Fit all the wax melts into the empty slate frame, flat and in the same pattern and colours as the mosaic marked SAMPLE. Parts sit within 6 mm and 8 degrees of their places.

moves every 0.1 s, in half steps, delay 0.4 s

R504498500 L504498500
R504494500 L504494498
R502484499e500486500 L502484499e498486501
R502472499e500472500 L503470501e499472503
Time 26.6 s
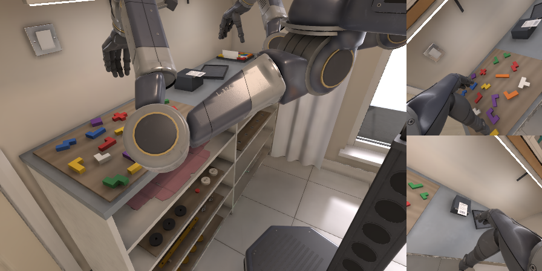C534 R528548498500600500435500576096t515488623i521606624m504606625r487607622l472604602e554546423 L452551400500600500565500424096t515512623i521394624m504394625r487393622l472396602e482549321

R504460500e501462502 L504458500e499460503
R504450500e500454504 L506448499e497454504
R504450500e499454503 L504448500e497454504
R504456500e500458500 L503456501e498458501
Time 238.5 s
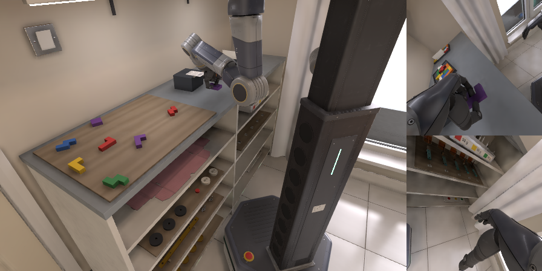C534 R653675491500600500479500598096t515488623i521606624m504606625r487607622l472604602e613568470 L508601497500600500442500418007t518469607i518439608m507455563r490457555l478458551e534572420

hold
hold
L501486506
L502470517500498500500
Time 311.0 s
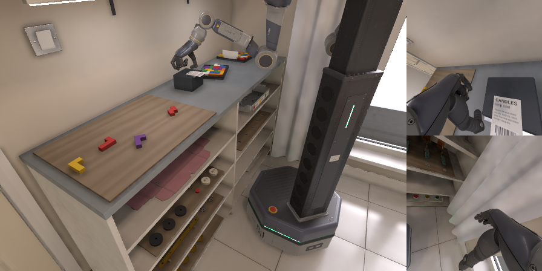C534 R697675556500600500478500598096t515488623i521606624m504606625r487607622l472604602e657568534 L475587517501600500598499518032t516485608i516421609m506456574r490460566l478461559e568571506

L484540399498488501500
L483532397498488501500
L486526402499488503500
L490524416501488502500
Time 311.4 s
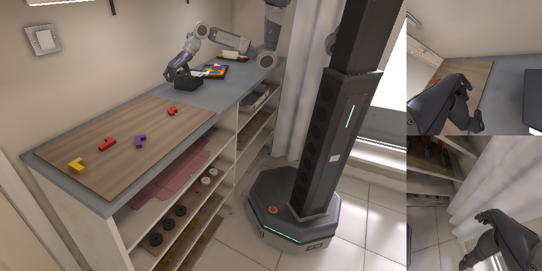C534 R697675556500600500478500598096t515488623i521606624m504606625r487607622l472604602e657568534 L470592497501600501596499527032t516485608i516421609m506456574r490460566l478461559e566571505

L491520435501492502500
L494514456498494501500
L499508476
L502502490
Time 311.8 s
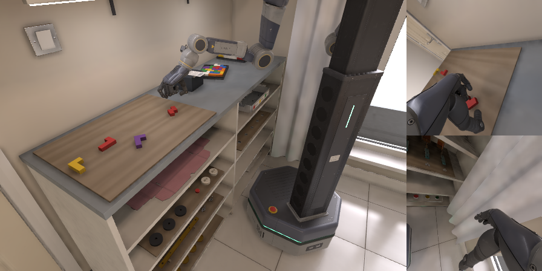C534 R697675556500600500478500598096t515488623i521606624m504606625r487607622l472604602e657568534 L466601472501600500593499537032t516485608i516421609m506456574r490460566l478461559e561570506

hold
hold
hold
hold
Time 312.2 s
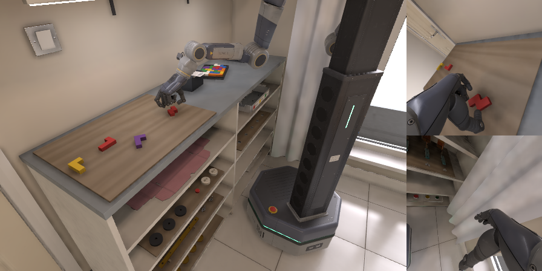C534 R697675556500600500478500598096t515488623i521606624m504606625r487607622l472604602e657568534 L464605461500600500591500542032t516485608i516421609m506456574r490460566l478461559e556569506

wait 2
L501510497
L503522496
L503524496
L501522497
L502514499
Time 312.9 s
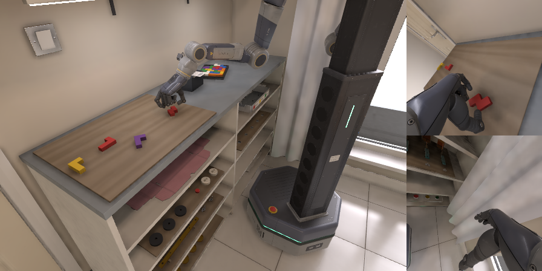C534 R697675556500600500478500598096t515488623i521606624m504606625r487607622l472604602e657568535 L464605461500600500591500542032t516485608i516421609m506456574r490460566l478461559e556569506

L502506499
L502502499
hold
hold
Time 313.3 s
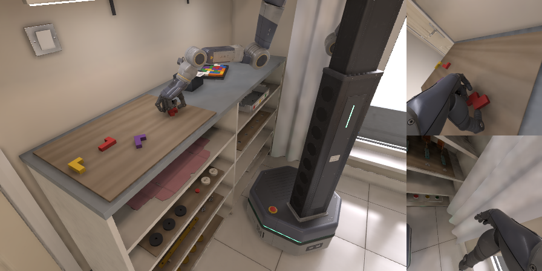C534 R697675556500600500478500598096t515488623i521606624m504606625r487607622l472604602e657568535 L464610461500600500591500542032t516485608i516421609m506456574r490460566l478461559e557569505

Lt500497499i500504499
Lt500495498i500505499
hold
Lt501495500i501505500
Lt501496500i501505500
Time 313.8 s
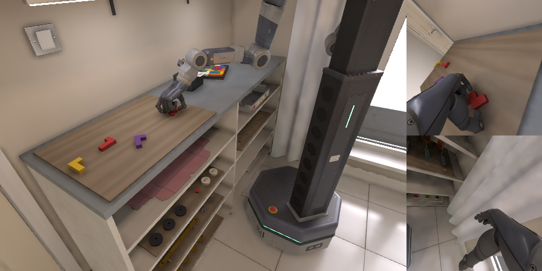C534 R697675556500600500478500598096t515488623i521606624m504606625r487607622l472604602e657568535 L464611461500600500591500542032t516485608i516421609m506456574r490460566l478461559e557570505

Li501505500
Lt500501499i500501499
Lt499498499i500504498m500500498r500500498l501500499
Lt500494498i501506497m500500497r500500497l501500497
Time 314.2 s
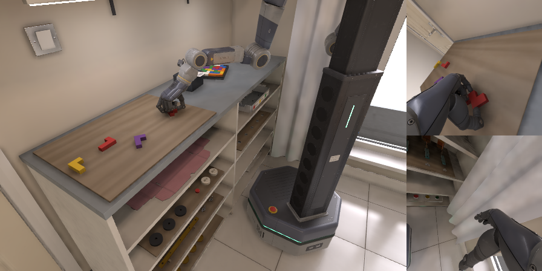C534 R697675556500600500478500598096t515488623i521606624m504606625r487607622l472604602e657568535 L464611461500600500591500542023t516479607i517427608m506456574r490460566l478461559e557570505

Li501506498m500500497
L501496497t501492498i501508498m500500497r500500497l501500497
L501486497m500500497r500500497
L502472499m500500497l500500498e491496509
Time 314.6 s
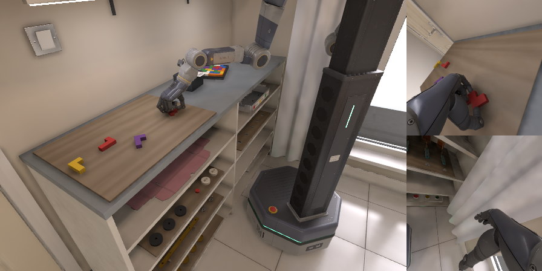C534 R697675556500600500478500598096t515488623i521606624m504606625r487607622l472604602e657568535 L464611461500600500591500542022t516479606i517429607m506456573r490460565l479461559e557570505

L502466499m500500497r500500497l500500498
L502470499
L501482497m500500497r500499497l500499498
hold
